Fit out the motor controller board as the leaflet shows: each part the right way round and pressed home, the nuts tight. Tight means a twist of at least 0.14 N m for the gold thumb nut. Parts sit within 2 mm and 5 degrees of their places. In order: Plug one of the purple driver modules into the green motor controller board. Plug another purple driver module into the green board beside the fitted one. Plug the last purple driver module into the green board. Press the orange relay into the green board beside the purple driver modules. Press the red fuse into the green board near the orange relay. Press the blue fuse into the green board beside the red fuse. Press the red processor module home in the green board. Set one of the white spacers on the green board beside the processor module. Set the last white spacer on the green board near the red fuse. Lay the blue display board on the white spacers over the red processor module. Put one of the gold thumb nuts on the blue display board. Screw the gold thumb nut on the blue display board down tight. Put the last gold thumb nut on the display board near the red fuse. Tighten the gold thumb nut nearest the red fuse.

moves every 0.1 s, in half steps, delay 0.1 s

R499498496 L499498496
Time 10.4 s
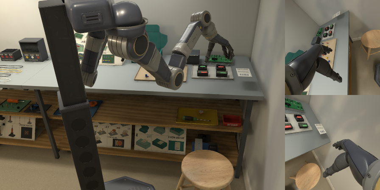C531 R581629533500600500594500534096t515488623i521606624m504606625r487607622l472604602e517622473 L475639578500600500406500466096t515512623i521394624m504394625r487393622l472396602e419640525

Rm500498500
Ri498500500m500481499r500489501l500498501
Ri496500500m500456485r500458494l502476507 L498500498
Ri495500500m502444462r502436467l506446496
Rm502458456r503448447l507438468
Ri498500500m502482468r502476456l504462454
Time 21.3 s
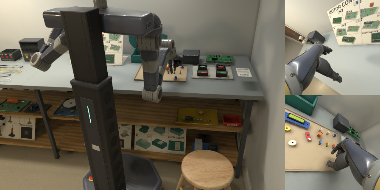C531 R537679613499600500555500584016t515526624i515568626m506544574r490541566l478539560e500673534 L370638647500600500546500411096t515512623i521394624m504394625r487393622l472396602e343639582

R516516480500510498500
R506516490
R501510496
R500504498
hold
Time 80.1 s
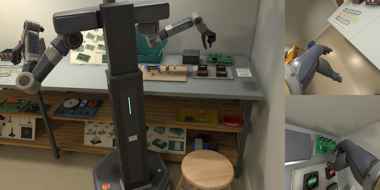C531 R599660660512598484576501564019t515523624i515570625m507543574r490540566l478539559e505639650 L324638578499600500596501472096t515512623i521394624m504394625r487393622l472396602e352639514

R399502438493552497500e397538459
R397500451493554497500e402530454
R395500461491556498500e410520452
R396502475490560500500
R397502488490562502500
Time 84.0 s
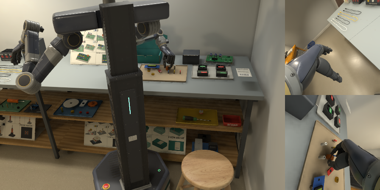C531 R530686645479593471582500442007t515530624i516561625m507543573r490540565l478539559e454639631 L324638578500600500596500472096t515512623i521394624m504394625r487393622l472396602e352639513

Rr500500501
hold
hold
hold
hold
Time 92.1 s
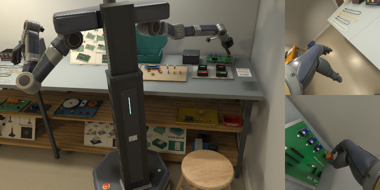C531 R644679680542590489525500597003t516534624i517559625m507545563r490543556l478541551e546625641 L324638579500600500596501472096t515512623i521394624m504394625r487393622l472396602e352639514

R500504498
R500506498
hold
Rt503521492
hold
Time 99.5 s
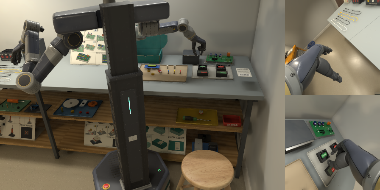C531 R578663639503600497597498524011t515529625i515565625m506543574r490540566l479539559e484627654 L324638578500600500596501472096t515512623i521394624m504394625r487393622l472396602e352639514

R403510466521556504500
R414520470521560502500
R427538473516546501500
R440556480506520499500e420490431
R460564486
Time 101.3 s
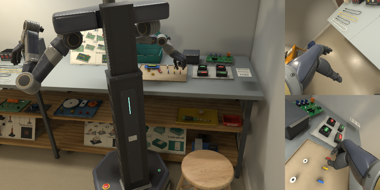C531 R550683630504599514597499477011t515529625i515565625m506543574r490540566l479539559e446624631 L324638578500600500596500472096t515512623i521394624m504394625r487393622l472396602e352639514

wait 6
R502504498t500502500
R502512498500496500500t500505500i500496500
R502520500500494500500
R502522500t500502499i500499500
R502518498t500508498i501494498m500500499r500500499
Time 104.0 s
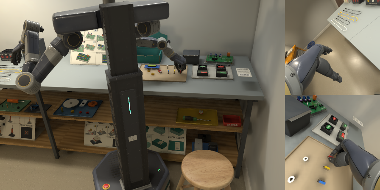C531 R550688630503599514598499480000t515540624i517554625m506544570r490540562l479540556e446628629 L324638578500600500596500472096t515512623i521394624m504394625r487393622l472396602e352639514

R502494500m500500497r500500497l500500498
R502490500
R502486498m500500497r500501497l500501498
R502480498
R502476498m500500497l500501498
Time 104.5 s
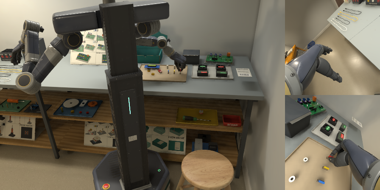C531 R550685630503599514598499480000t514540624i517554625m506544566r490541558l479540553e445627629 L324638578500600500596500472096t515512623i521394624m504394625r487393622l472396602e352639514

R509464502500500502500t505525488m500501498r499501499
R520446506
R542442515500502500500
R574452531500504500500m500500499r500501499l500501499e578490575
R601468540500508500500e602492584
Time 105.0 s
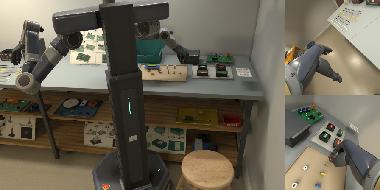C531 R556673633503599513598500479000t514540624i517554625m506545564r490541557l478541551e450624637 L323638578500600500596500472096t515512623i521394624m504394625r487393622l472396602e352639514

R614484543500510500500e612498572
R616494544500508500500e608500556
R614498545502508500500e608494544
R612500545502510498500e601494531
R612500545501508496500e596496520
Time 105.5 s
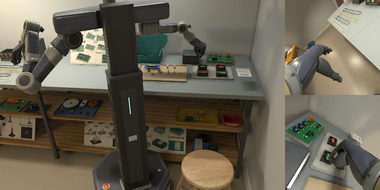C531 R587669646503599513596501471000t514541624i517554625m506545563r490542556l478542551e481622655 L324638578500600500596500472096t515512623i521394624m504394625r487393622l472396602e352640514

R612502545501508494500e594500510
R611502548501508494500e593502502
R609504548500508492500e593502496
R608506546498510492500
R600512544498510492500
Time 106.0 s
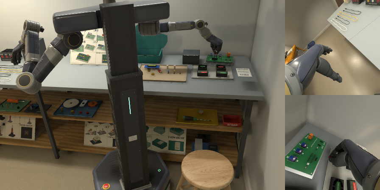C531 R618669658509599511593495463000t514541624i517554625m506545563r490542556l478542551e508621658 L324638578500600500596500472096t515512623i521394624m504394625r487393622l472396602e352640513

R584522539501508494500
R562532530
R537540519
R517540513502500498500
R503528505
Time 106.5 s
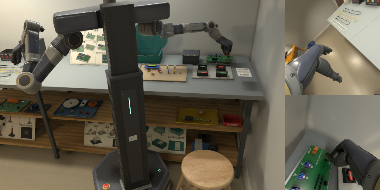C531 R637677665513599509591492459000t514541624i517554625m506545563r490542556l478542551e529624651 L324638578500600500596500472096t515512623i521394624m504394625r487393622l472396602e352639514

R498516500
hold
R500500500502500500500
Rt506525489r500501500
hold
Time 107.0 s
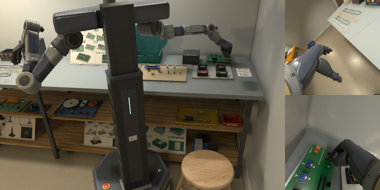C531 R637680666513599509591492459000t514541624i517554625m506545563r490542556l478542551e530627650 L324638578500600500596501472096t515512623i521394624m504394625r487393622l472396602e352639514

hold
hold
hold
R497496497e497492505
hold
hold
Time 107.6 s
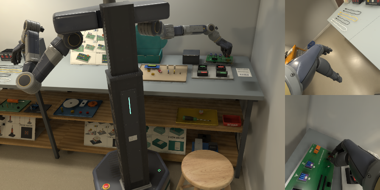C531 R637680666513599509591492459000t515540624i517554625m506545563r490543556l478542550e530626650 L324638578500600500596501472096t515512623i521394624m504394625r487393622l472396602e352639514

hold
hold
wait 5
R498502498500504500500
R498504498502508500500
R500504498
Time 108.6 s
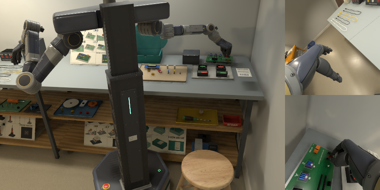C531 R636680666514599509590492457000t515540624i517554625m506545563r490543556l478542550e530626650 L324638578500600500596501472096t515512623i521394624m504394625r487393622l472396602e352639514

R500502498
R500502498
hold
hold
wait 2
R502502498500502502500
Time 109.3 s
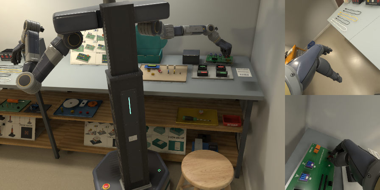C531 R636681666514599510589492455000t515540624i517554625m506545563r490543556l478542550e530626650 L324638578500600500596501472096t515512623i521394624m504394625r487393622l472396602e352639514

R502504498498502502500
R500504498
R500504498
R500504498
R500506498
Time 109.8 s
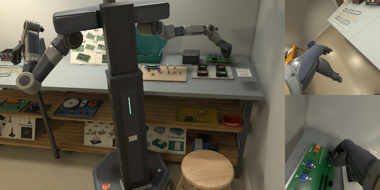C531 R636682666513599509589492455000t515540624i517554625m506545563r490543556l478542550e531626649 L324638578500600500596500472096t515512623i521394624m504394625r487393622l472396602e352639514

hold
hold
R500510498t507529485i506471484
R500514498500498502500t508535481i508466479
R500518498t508535480
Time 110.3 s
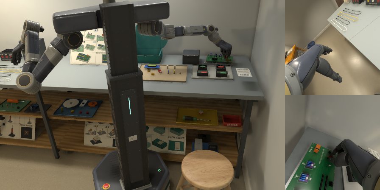C531 R636682666513599509589492455000t515540624i517554625m506545563r490543556l478542550e531627649 L324638578500600500596500472096t515512623i521394624m504394625r487393622l472396602e352639514

R500524498i508465478
R500526498
R500528498
hold
hold
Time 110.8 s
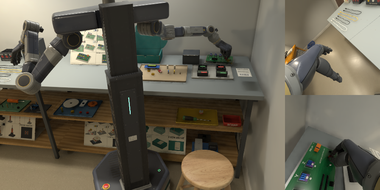C531 R636684666513599509589492455000t515541623i516554625m506545563r490543556l478542550e532628648 L323638578500600500596500472096t515512623i521394624m504394625r487393622l472396602e352639514

R500510500t505535480
R500502500
R500502498
R500502498
hold
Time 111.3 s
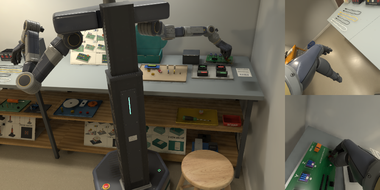C531 R636684666513599509589493455000t514541623i516554625m506545563r490543556l478542550e531627649 L324638579500600500596500472096t515512623i521394624m504394625r487393622l472396602e352639514

hold
R502502498t505527486i506472485
R503502497t502510496i502490496
R505498497t500499500i500501500
R507492494t500499500i500502500
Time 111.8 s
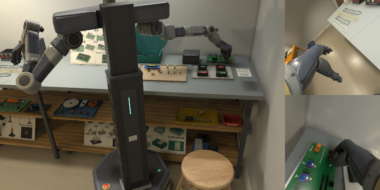C531 R637684666512599509589493455000t514540624i516554625m506545563r490543556l478542550e532627649 L324638578500600500596500472096t515512623i521394624m504394625r487393622l472396602e352639514

R507484496t500498500i499503500
R503476497t500498499i499505500
R501470496t501492499i499509500m500499505r500498503l500498504
R497468495t501491500m500499504r500497504l500499503
R479460486t501493501m500499508r500498506l501498506e470482523
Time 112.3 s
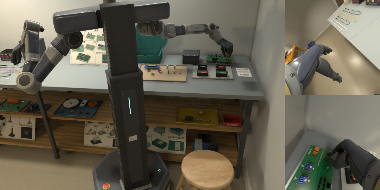C531 R638678666512599509589493455005t514533623i516561625m506544565r490542558l478541552e532625649 L324638578500600500596501472096t515512623i521394624m504394625r487393622l472396602e352639514

R454452475t501498501l501499502e442482533
R423460457500496502500m500501504r500500502l500500502e415490535
R401476442501492504500m500500502r500500502l500500502e400494530
R394488435501492506500m500500502r500500502e398498520
R391496433501494506500m500500502r500500502e402498511
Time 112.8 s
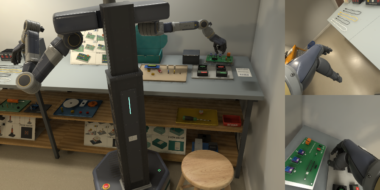C531 R619669655511599511591495459011t515528624i515565625m507543572r490540563l478540557e514622657 L324638579500600500596501472096t515512623i521394624m504394625r487393622l472396602e352639514

R392502435501494506500i500501500m500500502r500500502l500500502e404502502
R390502438501494504500r500500502e405504494
R388500445501494504500e403500488
R383500452501492506500l501499501
R381500462501492506500
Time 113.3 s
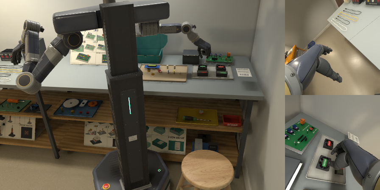C531 R588669639507599513593498464011t515528624i516566625m507543574r490540566l478540559e487622657 L324638578500600500596501472096t515512623i521394624m504394625r487393622l472396602e352639514

R379502471498492502500e381498450
R377502482498492502500e367486435
R376502492500492502500e364476413
R377506498500490502500e368466392
R380512502498490502500
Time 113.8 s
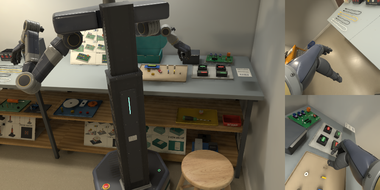C531 R554669634505599514596499472011t515528624i516566625m507543574r490540566l479539560e452620640 L324638578500600500596500472096t515512623i521394624m504394625r487393622l472396602e352639514

R395524504498492502500
R417538504500496502500
R447548503500498502500
R476550503
R494540501
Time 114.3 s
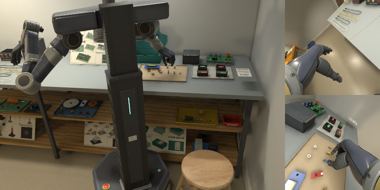C531 R531678634504599514597499477011t515528624i516566625m507543574r490540566l479539560e430612611 L324638578500600500596500472096t515512623i521394624m504394625r487393622l472396602e352639514

R500526500
hold
hold
R502500500
hold
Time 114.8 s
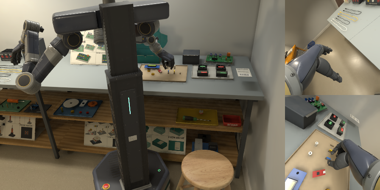C531 R531683634503599513597500477011t515528624i516566625m507543574r490540566l479539560e431615609 L324638578500600500596500472096t515512623i521394624m504394625r487393622l472396602e352639514

hold
hold
hold
hold
R504502499
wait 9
R502510500500496500500t500505500i500496500
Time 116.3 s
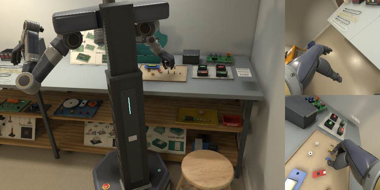C531 R531683634503599513597500477011t515528624i516566625m507543574r490540566l479539560e431615610 L324638578500600500596500472096t515512623i521394624m504394625r487393622l472396602e352639514

R502520500500494500500
R502522500i500496500
R502518500t500503499i500497499
R502510500t501512497i502489497m500500498r500500498l500501498
Rt500503499i500497499m499500500r499500500l500500499
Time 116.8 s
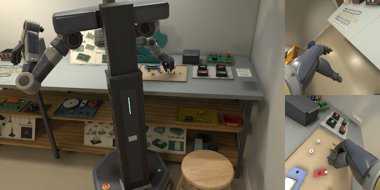C531 R531688635503599513598500480003t515534624i516561625m507543574r490540566l479539560e431618609 L324638578500600500596500472096t515512623i521394624m504394625r487393622l472396602e352639514

R502502500t500509497i501492498m500500498r500500498l500501498
Rt499494501i499504502m500500501r500500501l500500501
Rt499495501i499505501
Rt500500501i500501500r500500501l500500501
Rt500498501i500501501
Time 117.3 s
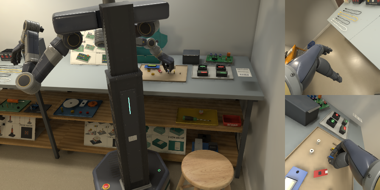C531 R531688635503599513598500479002t515535624i516560625m506543574r490540566l479539559e431618609 L324638578500600500596500472096t515512623i521394624m504394625r487393622l472396602e352639514

R503500497t500503501i500498501
Rt500504501i500498501
Rt500505500i500494500
Rt500506500i501494500
R502500500t500503499
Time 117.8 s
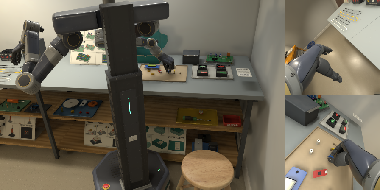C531 R531688634503599513598500479000t515539625i516557626m506543574r490540566l478539559e431619609 L324638578500600500596500472096t515512623i521394624m504394625r487393622l472396602e352639514

Rt501513496i502489496m500500499r500500499
Rt502522490i503480490m500500497r500500497l500500497
R502498500t503529486i505474486l501500497
R502492500m500500497r500500497
R503486497i498474486m500500497r500500497l501501498
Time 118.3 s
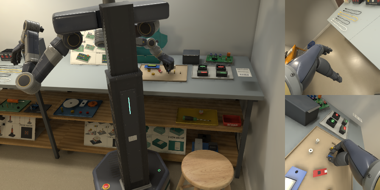C531 R531688635503599513598500479000t516541624i521554626m506543571r490540563l479539557e431618609 L324638578500600500596500472096t515512623i521394624m504394625r487393622l472396602e352639514

R502482498t504527487i503474487m500500497l501501498
R502478500t507527488m500500497r500500497l500500498
R504472499t510526488m500500497r500500497l500500498
R514456497
R530440498t512526488m500500497r500501498l500501498e510486537
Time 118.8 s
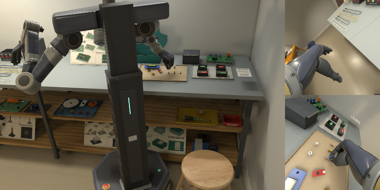C531 R531681634503599513598500480000t510542623i517554625m506544567r490540559l479540554e431616609 L324638578500600500596500472096t515512623i521394624m504394625r487393622l472396602e352639514

R563444497500502502500e536508582
R597458495500506502500e573536621
R618476495502508500500t513526488i505475487m500501498r499501499l500501499e604550629
R622490494502508500500e622546617
R622498494500506500500e630536599
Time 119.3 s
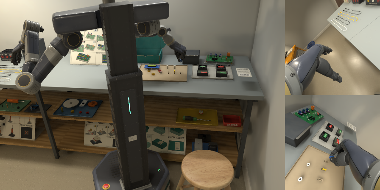C531 R554670634503599514597500475000t510542624i516554625m507544564r490541557l478541552e446621633 L324638579500600500596500472096t515512623i521394624m504394625r487393622l472396602e352639514

R622500498500506498500t513527488i505475488m500501499r500501499l500500499e631524578
R621500509502508498500
R621500519502508498500
R619500528500508498500
R614500537499508496500e597490522
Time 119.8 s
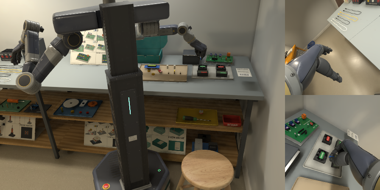C531 R587669636504599513595500469000t512542624i516555626m507545562r490542556l478542551e482626654 L324638578500600500596500472096t515512623i521394624m504394625r487393622l472396602e352640514

R610500546501506494500t512527487r500501500e587488514
R610500552500506492500e585492504
R608500556501506494500e585494498
R607500559501506494500e586494492
R605504559499508494500e589496485
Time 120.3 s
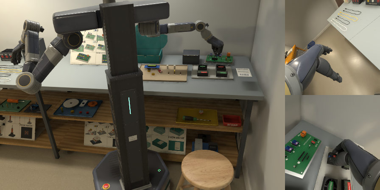C531 R617669649508599511593496463000t515541624i516555626m507545562r490543556l478542551e508624657 L324638578500600500596500472096t515512623i521394624m504394625r487393622l472396602e352639514

R601506558500508492500e587498477
R589514552501506494500e583498470
R573522544501504496500
R548532531
R525538519t503526487
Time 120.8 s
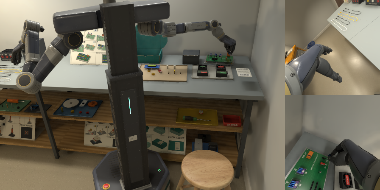C531 R642674662512599508591492458000t521542624i516555626m507545562r490543556l478542551e533623650 L324638578500600500596500472096t515512623i521394624m504394625r487393622l472396602e352640514

R509530512t498524489
R501518506t490519491i505476488
R498508502t488507497i502490494
R500502498
hold
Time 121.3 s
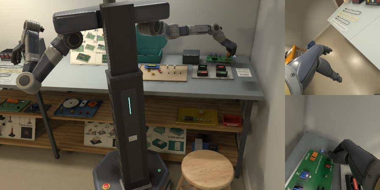C531 R644680664513599509591492458000t530559617i519541620m507545562r490543556l478542551e538626646 L324638579500600500596500472096t515512623i521394624m504394625r487393622l472396602e352639514

hold
hold
hold
Rt488504499i501493496m500500499r500501499l500501499
R498496498t487496503i499501499m500501497r500501498l500501498
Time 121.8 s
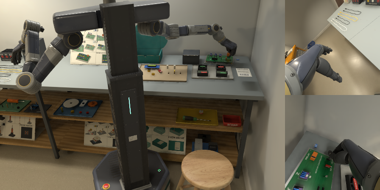C531 R644680664513599510591492458000t530559617i519541620m507545562r490543556l478542551e538626646 L324638578500600500596501472096t515512623i521394624m504394625r487393622l472396602e352639514

Rt487488507i497508502
Rt487486508i497510502m500500501r499500500l501500501
Ri497509502m500498504r500499503l501499503
Rt489488505i497507501m500498506r500498504l501498504
Rt490489504i497505502m500499505r500498504l501498503
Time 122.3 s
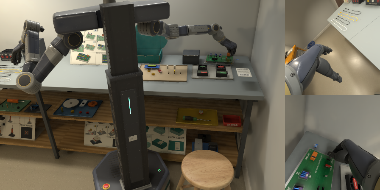C531 R643680664513599510591492458000t528556621i518547621m507545563r490543557l478542551e537626646 L324638578500600500596501472096t515512623i521394624m504394625r487393622l472396602e352639514

Ri496505502l501499503
Rm500500502
Rt491489504i495504502r500500501
hold
Rt492489503
R500496498t495488503i494504501m500500501
R500488500t495484504i493508502m500500502r500499501l500500501
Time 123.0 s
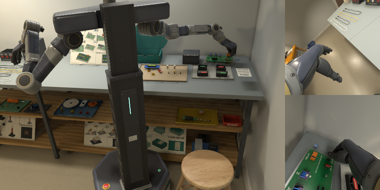C531 R643680664513599510591492458000t529556621i518547622m507544567r490542560l479540555e537626646 L324638578500600500596501472096t515512623i521394624m504394625r487393622l472396602e352639514

R504476501t495476505i492516503r500498503l500500502
R516458507t495474504i492519502m500501503r500499505l500500503
R530446514504498499500t494481501i493514500m500500502l500500502
R539452520523488495500t494491500m500500502r500500502l500500502
R543466521543480491500m499500502r500500501e516468501
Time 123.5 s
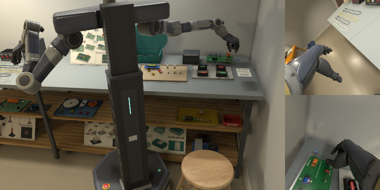C531 R648670667514598513591493460014t522527625i514568625m507545571r490540565l478540557e541621646 L324638579500600500596500472096t515512623i521394624m504394625r487393622l472396602e352639514

R545476519547478490500t497500499r500500501
R543484519543480493500t498500499m500500502l500499501
R539488518536484494500
R532492514528488496500t498500500m500499501
R523494509520492496500m500499501
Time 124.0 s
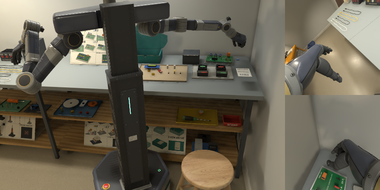C531 R659665675514585551597499475016t518526624i514570625m507544573r490540566l478539559e549614642 L324638578500600500596501472096t515512623i521394624m504394625r487393622l472396602e352640514

R513496505512496497500l501500500
hold
Rt499500500
R500498498
R500498498
hold
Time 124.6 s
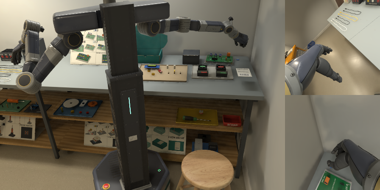C531 R662664676513581557598500478016t516526624i514570625m507543574r490540566l479539559e553613638 L324638579500600500596501472096t515512623i521394624m504394625r487393622l472396602e352639514

R500508498e500504500 L500510498e500508500
R500522498e500520500 L500524498e500524500
R500536498e500536500 L499538496e502538500
R498548498e502546498 L499550496e506548499
R498552498e502550498 L500554498e508550498
